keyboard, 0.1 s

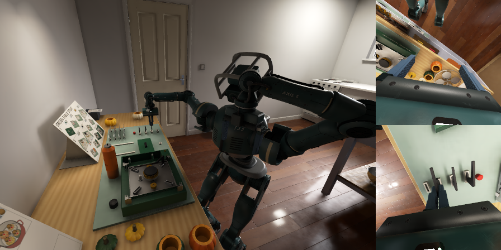R -261 525 1150, 0 100 0, -96 0 -28, 4. L 182 291 498, 0 100 0, 67 0 -74, 110. Base. Camera 618, 1 42 91, 100 -2 0

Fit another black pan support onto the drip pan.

R> d6 r6 s18 e3 x4
